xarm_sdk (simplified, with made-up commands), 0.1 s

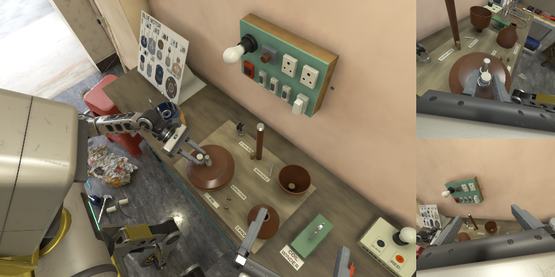R 405 -273 1220, 85 47 -24, 47 -88 -4, 110. L 404 126 878, 38 -72 -57, -88 -47 0, 31. Base. Camera 298 -295 1624, 19 52 -83, 83 -54 -14
right.set_servo_cartesian([405.4, -272.8, 1219.6, -169.9, -75.9, 18.2])
right.set_gripper_position(850)
left.set_servo_cartesian([404.0, 126.1, 878.2, 179.9, -55.1, -62.0])
left.set_gripper_position(236)
base.move(0.0, 0.0, 0.0)

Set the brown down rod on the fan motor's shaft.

right.set_servo_cartesian([405.3, -272.8, 1219.6, -169.9, -75.9, 18.2])
left.set_servo_cartesian([395.7, 142.4, 891.8, 180.0, -55.1, -62.0])
base.move(-0.2, 0.0, 0.0)
